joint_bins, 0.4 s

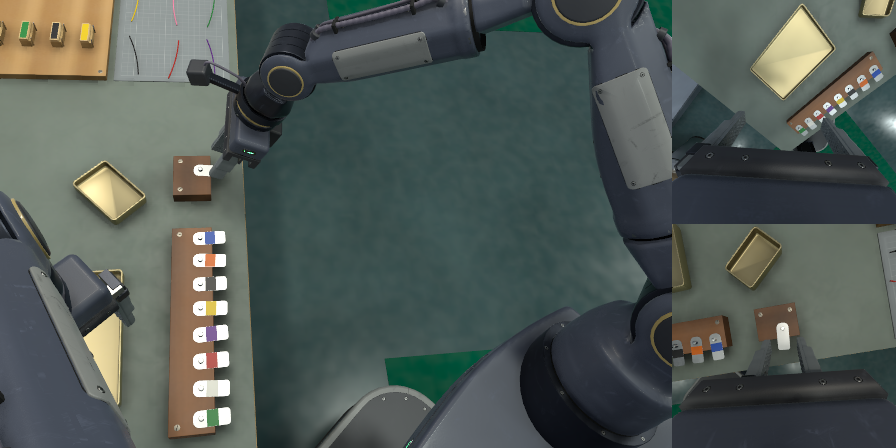R joints 3 59 18 76 -35 34 -16, 634 -67 54, 29 28 -91, 70 -72 0, 36. L joints -3 27 -2 92 -21 63 11, 487 248 186, 0 0 -100, 0 -100 0, 110. Torso joints 516. Camera 277 234 726, 21 -45 -87, -73 -66 16

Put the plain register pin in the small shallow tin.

128 128 127 131 127 124 128 70 128 128 128 128 128 128 128 255 128
